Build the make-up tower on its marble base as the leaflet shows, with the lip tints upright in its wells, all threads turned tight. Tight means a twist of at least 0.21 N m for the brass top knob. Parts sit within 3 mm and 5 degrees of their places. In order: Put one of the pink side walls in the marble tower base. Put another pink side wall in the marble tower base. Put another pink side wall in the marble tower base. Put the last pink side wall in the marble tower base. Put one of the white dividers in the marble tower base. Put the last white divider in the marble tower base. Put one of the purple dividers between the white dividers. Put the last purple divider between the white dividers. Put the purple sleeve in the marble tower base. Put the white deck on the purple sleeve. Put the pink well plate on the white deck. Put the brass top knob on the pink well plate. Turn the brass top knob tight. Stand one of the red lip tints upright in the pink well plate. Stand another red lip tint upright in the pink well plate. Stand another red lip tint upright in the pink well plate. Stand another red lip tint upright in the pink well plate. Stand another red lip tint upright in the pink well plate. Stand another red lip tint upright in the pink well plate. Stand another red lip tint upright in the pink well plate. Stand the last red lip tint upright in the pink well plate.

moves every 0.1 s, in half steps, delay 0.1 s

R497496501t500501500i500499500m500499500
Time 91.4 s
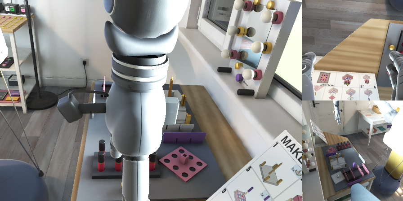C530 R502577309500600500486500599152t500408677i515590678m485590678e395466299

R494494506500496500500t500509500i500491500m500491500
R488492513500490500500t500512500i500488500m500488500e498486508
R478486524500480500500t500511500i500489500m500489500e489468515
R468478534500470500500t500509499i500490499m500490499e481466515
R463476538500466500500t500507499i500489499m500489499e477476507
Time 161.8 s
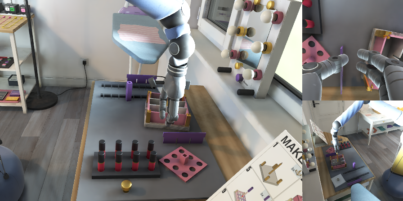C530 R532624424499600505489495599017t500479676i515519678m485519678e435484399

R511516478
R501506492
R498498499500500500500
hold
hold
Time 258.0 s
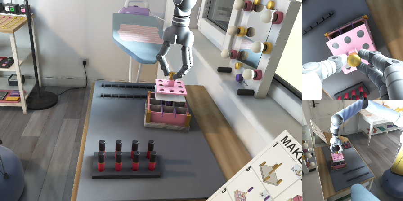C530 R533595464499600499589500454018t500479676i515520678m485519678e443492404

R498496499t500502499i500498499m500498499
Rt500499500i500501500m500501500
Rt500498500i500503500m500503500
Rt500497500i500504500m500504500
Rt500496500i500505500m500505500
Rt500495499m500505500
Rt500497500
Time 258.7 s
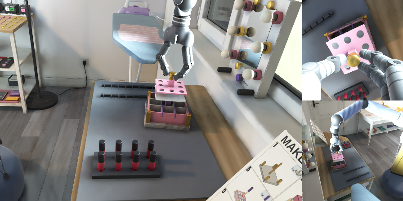C530 R533595464500600500589500455028t500474677i515525678m485524678e443492405

hold
hold
R496496501500488500500
R496496499500450500500
R497496497500416500500
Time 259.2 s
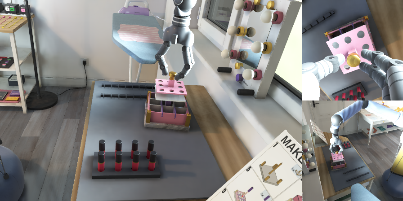C530 R533595464500600500595500470032t500472677i515527678m485526678e443491405

R497494497500402500500e498468518
R496494499501400498500
R497496497501400498500
R497498497500400500500
R499496497500398500500e500462532
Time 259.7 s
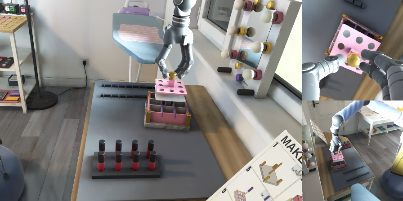C530 R533595463500600500582500558032t500472677i515527678m485526678e441481408

R499496497500398500500
R498494499500398500500
R498494499500396500500
R498496499500396500500
R500496500502394501500e500462540
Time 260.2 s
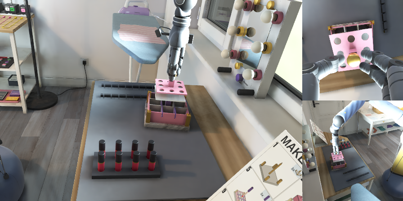C530 R533595463500600499500501600032t500472677i515527678m485526678e439470416

R499496502502394501500
R497496501501394498500
R497496501501396498500
R498496499500396500500
R497496501500394500500
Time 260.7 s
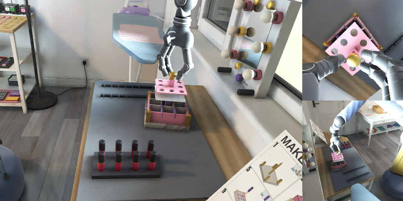C530 R534595464499600499412500547032t500472677i515527678m485526678e437458428

R497496501502394501500e501470555
R497494501503396499500
R495494503501396498500
R495496503500396500500
R496496501500396500500
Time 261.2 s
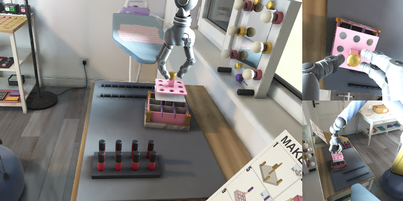C530 R534595464499600499408499461032t500472677i515527678m485526678e436448443

R496498501502394501500
R496496501503396499500
R494496498503396499500
R494494500500396500500
R494496500500394500500
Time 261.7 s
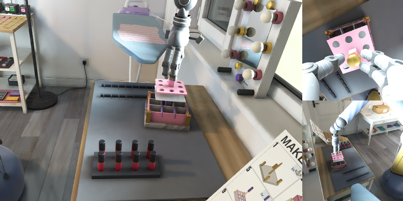C530 R533595464500600499481499402032t500472677i515527678m485526678e434442458

R496496501502398501500
R496496499502430501500
R497496497500472500500
hold
Rt500503500i500497500m500498500
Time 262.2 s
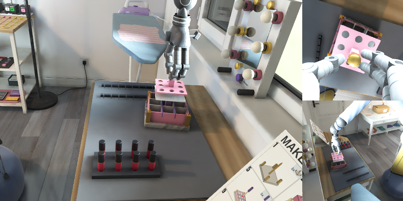C530 R533595464499600499532499405032t500472677i515527678m485526678e434441467

Rt500506500i500495500m500496500
Ri500495500
Rt500506500i500495500m500496500
Rt500506500i500495500m500496500
Rt500501500i500500499m500496501
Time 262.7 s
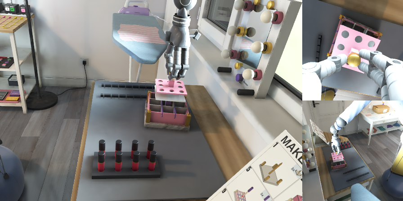C530 R533595464499600499532500405021t500478678i515522679m485521678e434441467

Ri500500499m500496500
Rt500506498i500495498m500498499
Rt500512496i500490498m500495498
Rt500513495m500494497
R498496499501504498500i500491498
R498496499501536498500
R498496499500578500500t500512496i500491497m500493498e511518459
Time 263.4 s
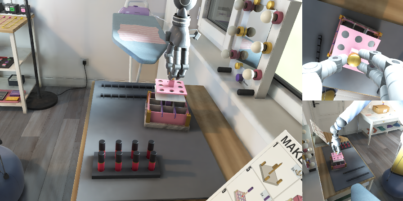C530 R533595464500600499528499404019t500479677i515521678m485520678e434441465

R500496500500602500500t500514495i500489497
R500496500500604500500t500515494i500488496m500492497
R501496498500606500500t500516494m500491497
R499496497498608499500
R499496497498608499500
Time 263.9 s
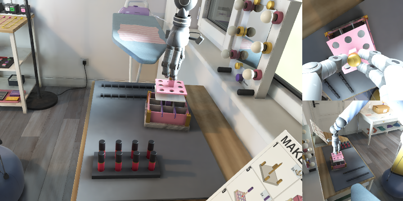C530 R534595464499600500440500420018t500479677i515521678m485519677e435445449

R499496497500608500500
R497496497500606500500
R497496497498606499500
R497496497498606499500
R497496497500606500500e516546457
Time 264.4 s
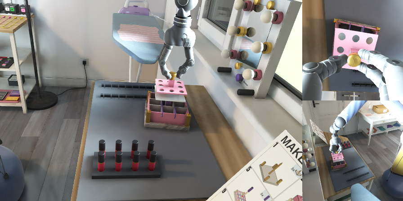C530 R534595464500600500400500508018t500479677i515521678m485519677e436454432

R495496496500606500500
R494496498500608500500
R494496498500608500500
R494496498500606500500
R494496500498606499500
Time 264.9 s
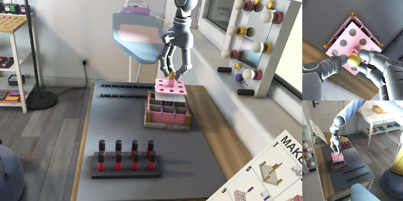C530 R534595463500600500453500588018t500479677i515521678m485519677e438466419

R494496500497604501500e517546480
R496496501499570502500
R496496501500528500500
hold
hold
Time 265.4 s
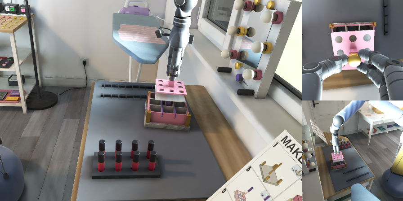C530 R533595463500600500512500599018t500479677i515521678m485519677e439471414

R496496501500542500500
R496496501500586500500t500523489i500482493m500485494
R496496501500602500500t500530485i500477491m500480492
R495496503500604500500e513546485
R497494503500604500500m500480492
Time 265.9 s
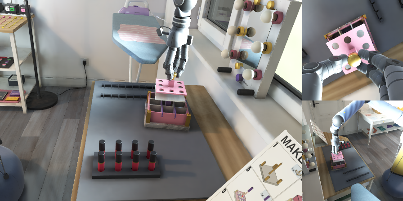C530 R533596463500600500565500576017t500480676i515520678m485519677e440480409

R497494503500602500500i500477491
R497494503500600500500
R497494501500600500500
R499494502500582500500
R500496500500544500500
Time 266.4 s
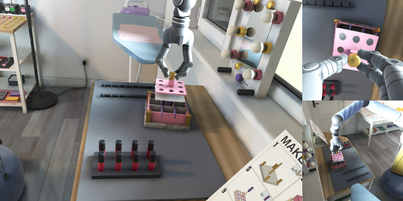C530 R533596464500600500600500495017t500480677i515519678m485519677e442490405

hold
hold
Rt500524489i500483493m500483493
Rt500510497i500494498m500493498
Rt500499500i500501500m500501500
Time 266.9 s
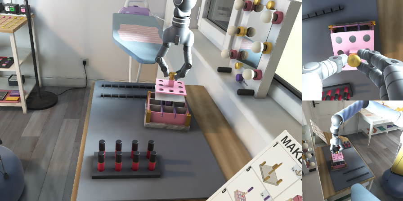C530 R533595464499600500599501484017t500480677i515519678m485520677e442491405

Rt500498500i500502500m500502500
R498496499t500497500i500503500m500503500
Rt500497499i500504500m500504500
Rt500494499i500507500m500506500
Rt500494499
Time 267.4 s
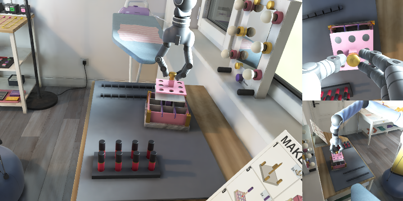C530 R533595464500600500599500483027t500474677i515524678m485524678e442491405

Rt500496500i500504500
Rt500499500
R496494499e504496508
R496478499e500474515
R494460498e493448523
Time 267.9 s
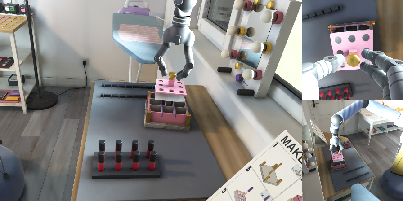C530 R533594464500600500599500483035t500470676i515528678m485527678e442488406

R488452479501492498500e479432514
R484454453501482498500t500503500i500497500m500498500e463424503
R477484428501474498500t500504500i500495500m500496500e460442487
R473520412501468498500t500504500e465480466
R473540407503466499500t500501500i500499500m500499500e468504454
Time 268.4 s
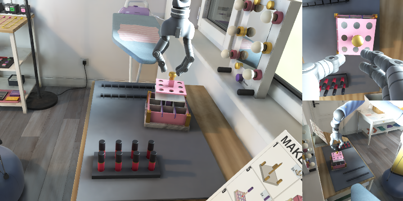C530 R528590447501600501600499504027t500474676i515524678m485524678e432472403

R473542405503466499500t500510497i500492498m500493498e468506454
R473540407501464496500t500502500i500498500m500499500e468502461
R470536411499464496500t500509497i500492497m500493498
R470538409499466497500t500497502i500503501m500502502
R472536409499466497500i500503501
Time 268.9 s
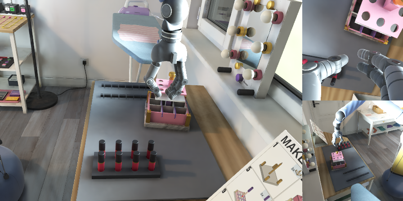C530 R522601425503600502594497533015t500481674i515518676m485520677e421470391

R473540407499466496500
R473540407501466496500m500501500
R472542409499466496500e488502486
R473542414499468497500e494504492
R480542443499478497500e504516493
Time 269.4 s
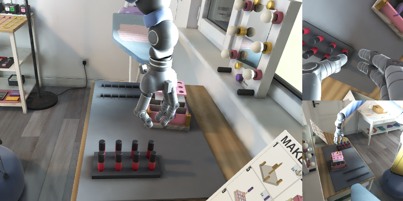C530 R516613401504600504579494561023t500477677i515522678m485522678e415468386

R490540472499490497500
R496524492
R496506499500500500500
hold
hold
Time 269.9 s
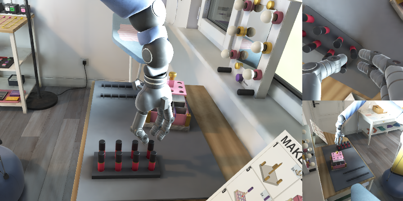C530 R515619397505600504576494565023t500477677i515522678m485522678e415471385

hold
hold
R498510499
R498524499
R499532502
R499528502
